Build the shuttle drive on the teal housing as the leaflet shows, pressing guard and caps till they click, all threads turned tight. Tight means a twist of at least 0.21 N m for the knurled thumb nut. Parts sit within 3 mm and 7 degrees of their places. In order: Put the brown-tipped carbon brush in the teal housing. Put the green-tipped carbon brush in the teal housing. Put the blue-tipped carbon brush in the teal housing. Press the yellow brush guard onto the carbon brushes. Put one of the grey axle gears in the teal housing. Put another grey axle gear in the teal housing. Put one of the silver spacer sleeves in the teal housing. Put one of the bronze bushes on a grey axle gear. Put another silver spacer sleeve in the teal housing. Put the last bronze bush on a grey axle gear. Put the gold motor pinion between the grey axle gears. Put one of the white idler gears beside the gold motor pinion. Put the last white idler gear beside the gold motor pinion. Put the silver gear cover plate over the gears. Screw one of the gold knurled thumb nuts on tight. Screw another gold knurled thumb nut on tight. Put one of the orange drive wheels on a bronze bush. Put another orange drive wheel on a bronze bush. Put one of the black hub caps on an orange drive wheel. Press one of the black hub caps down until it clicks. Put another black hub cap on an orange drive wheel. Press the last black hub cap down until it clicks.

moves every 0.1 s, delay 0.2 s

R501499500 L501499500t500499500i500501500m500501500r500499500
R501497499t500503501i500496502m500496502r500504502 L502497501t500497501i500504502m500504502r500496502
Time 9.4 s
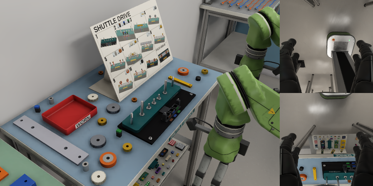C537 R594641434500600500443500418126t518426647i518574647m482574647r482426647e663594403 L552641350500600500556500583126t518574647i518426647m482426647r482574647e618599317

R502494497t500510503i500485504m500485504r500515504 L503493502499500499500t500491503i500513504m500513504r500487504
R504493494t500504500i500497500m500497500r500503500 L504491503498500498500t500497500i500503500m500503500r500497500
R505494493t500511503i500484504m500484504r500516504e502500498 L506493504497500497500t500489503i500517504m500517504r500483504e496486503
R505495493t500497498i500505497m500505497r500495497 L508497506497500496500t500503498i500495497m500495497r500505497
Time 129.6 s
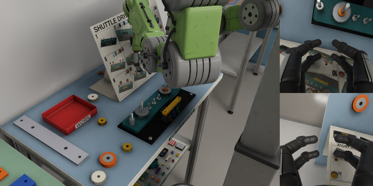C537 R543635542500600501467501406032t518476631i518524631m482524631r482476631e577592475 L511645479520598492462500408022t518519646i518481646m482481646r482519646e520592410

L497489490500496500500
L489489478500489500500
R498500500 L482493464500482499500t500497500i500502500m500502500r500498500
L475499451500475497500t500497499i500504499m500504499r500496499
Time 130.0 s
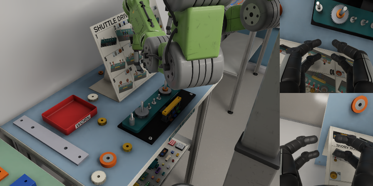C537 R544635541500600501467501406032t518476631i518524631m482524631r482476631e577592474 L512643477520598492464500407022t518519646i518481646m482481646r482519646e521591408

L470503444500471495500t500494498i500509497m500509497r500491497
L464505442500469490500t500496500i500504500m500504500r500496500
L460506447500468486500t500500501i500501500m500501500r500499500e501501472
L452508460503468483500t500497499i500505499m500505499r500495499
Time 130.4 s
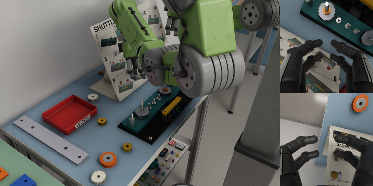C537 R543635542500600501467501406032t518476631i518524631m482524631r482476631e577592475 L502642460524597500496501400014t518515646i518485645m482485645r482515645e522592391

L445511476505468481500t500497501i500502501m500502501r500498501
L441512497508471480500i500502501m500502501r500498501
L441513514510474482500t500497501i500502501m500502501r500498501
L445512528510477485500t500495500i500504501m500504501r500496501
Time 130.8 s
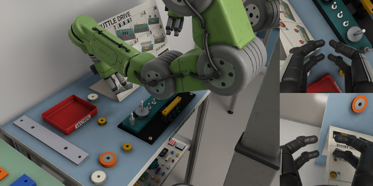C537 R544635541500600501467501406032t518476631i518524631m482524631r482476631e577592475 L485645443542588520540502408006t518512646i518490645m482489645r482510645e519592384

L452510538510478488500t500494499i500504500r500496500
L464507547509481492500t500495500i500505500m500505500r500495500
L474505554507483496500t500498499i500504498m500504498r500496498
L485503558505486499500t500494497i500510496m500509496r500491496
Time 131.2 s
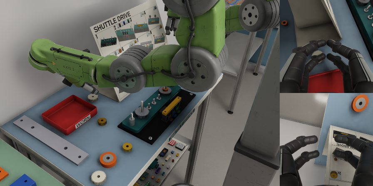C537 R543635542500600501467501406032t518476631i518524631m482524631r482476631e577592474 L462649454551572547568499427000t518507647i518492647m482492647r482508647e499592391

L492503556503489500500t500496498i500507497m500506497r500494497
L497505548502492501500
L498507537501493501500r500495498
L499509523501495501500
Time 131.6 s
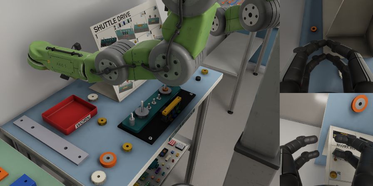C537 R543635541500600501467501406032t518476631i518524631m482524631r482476631e577592474 L454651476545566561581500441000t518506646i518494647m482494646r482506646e491592399

L499507512m500505498
L501505504
Li500505498
L501499499
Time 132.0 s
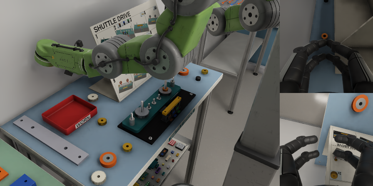C537 R543635542500600501467501406032t518476631i518524631m482524631r482476631e577592474 L452655487541565564584501446000t518506647i518494647m482494646r482506646e488592405

Lt500497498r500496498
hold
Lm500504498
L503500503
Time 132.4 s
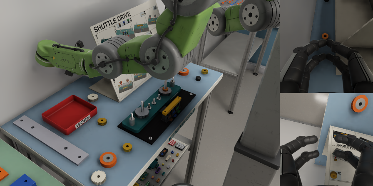C537 R544635542500600501467501406032t518476631i518524631m482524631r482476631e577592474 L453655488540566564584501446000t518506646i518494647m482494646r482506646e488592405

L507500509t500497499
L511501517500500499500
L515502524
L518502528i500504498
L519502529
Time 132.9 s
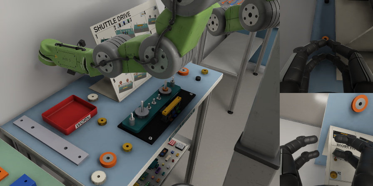C537 R543635541500600501467501406032t518476631i518524631m482524631r482476631e577592474 L455655491540565564584501446000t518506646i518494647m482493646r482506646e489592407

L518504528
L517506526
L514508520500499499500
L508510510m500504498r500496498
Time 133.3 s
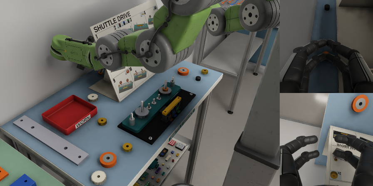C537 R543635542500600501467501406032t518476631i518524631m482524631r482476631e577592474 L462657504541565564584500446000t518506646i518493646m482493646r482506646e490591414

L503509501
L499504496501500501500
L496500492
L493500487
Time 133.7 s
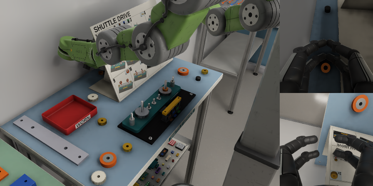C537 R543635542500600501467501406032t518476631i518524631m482524631r482476631e577592474 L465661509541565564584499447000t518506646i518493646m482493646r482506646e489590418

L491500483t500498498r500497498
L489500480
L487500477t500498499r500497499
L486500476m500503499
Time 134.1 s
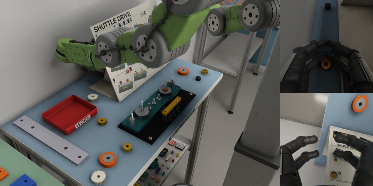C537 R544635542500600501467501406032t518476631i518524631m482524631r482476631e577592474 L463661506541565564584500446000t518506646i518493646m482493646r482506646e489591415

L486500476
L487500476
L487500477
L486500477
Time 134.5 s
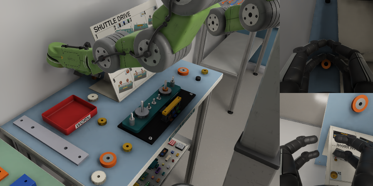C537 R544635542500600501467501406032t518476631i518524631m482524631r482476631e577592474 L457661497540565565585500447000t518507646i518494646m482494646r482507646e488592411

L486501477
L486501476
L487501476
L487501476
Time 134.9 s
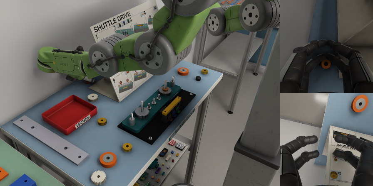C537 R544635542500600501467501406032t518476631i518524631m482524631r482476631e577592474 L452661488540565565585500447000t518507646i518494646m482493646r482507646e486592406

L488501478
L489501480
L491501483
L493501487
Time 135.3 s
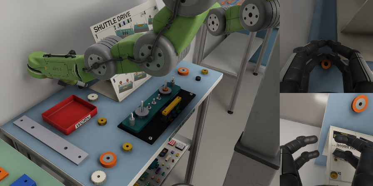C537 R544635542500600501467501406032t518476631i518524631m482524631r482476631e577592474 L446661479540565565585500447000t518507646i518494646m482493646r482506646e483592403

L496501490
L497501492
L499499495
L501496498
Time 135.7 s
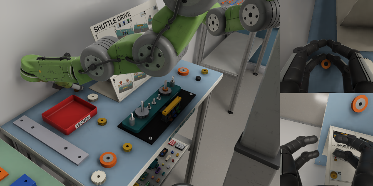C537 R544635542500600501467501406032t518476631i518524631m482524631r482476631e577592474 L443661474541565565584500446000t518507646i518494646m482493646r482506646e481591401

L501490500
L501484500e504499499
L501481499e504500498
L501481498
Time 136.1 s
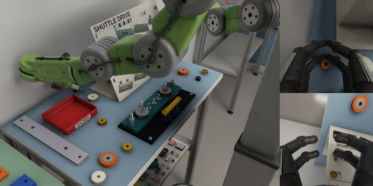C537 R543635541500600501467501406032t518476631i518524631m482524631r482476631e577592474 L443660473541565564585500447000t518507646i518494646m482493646r482506646e482591400

L500486498
L500493498
Li500503498
hold
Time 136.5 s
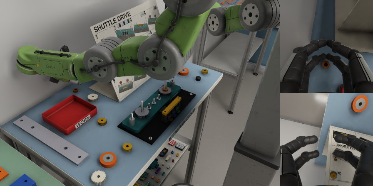C537 R544635541500600501467501406032t518476631i518524631m482524631r482476631e577592474 L443653473540565564585500447000t518507646i518494646m482493646r482506646e484591399

hold
L503493497498500501500
L506488493496500502500
L513483483491500506500
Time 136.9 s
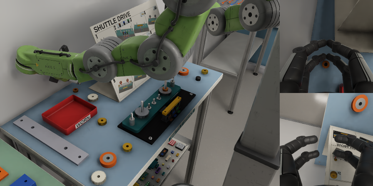C537 R543635542500600501467501406032t518476631i518524631m482524631r482476631e577592474 L443653473541565564584500446000t518507646i518493646m482493646r482506646e484591399

L521482473486500510500
L528481464481500513500r500496499
L531483459477500514500
L532486457475501515500i500504499m500504498
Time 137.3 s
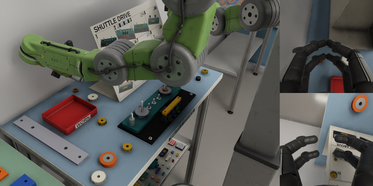C537 R543635542500600501467501406032t518476631i518524631m482524631r482476631e577592474 L447647467535575556585501447000t518506646i518493646m482493646r482506646e493591395

L531489458476501514500r500496498
L530494459477501514500
L527498462478500513500
L523506469482500510500
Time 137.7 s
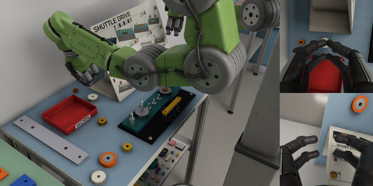C537 R544635541500600501467501406032t518476631i518524631m482524631r482476631e577592475 L459642449517594528585501447000t518506646i518493646m482493646r482506646e512590388

L517511477486500507500e516506490
L510513486492501504500
L504511494496501502500
L501507498
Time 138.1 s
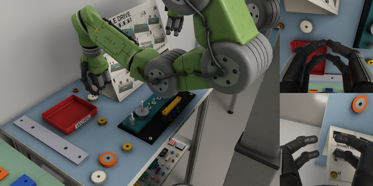C537 R544635541500600501467501406032t518476631i518524631m482524631r482476631e577592475 L468643436502600504585500447000t518506646i518493646m482493646r482506646e523591382

L501503499r500497499
hold
Lm500503499
hold
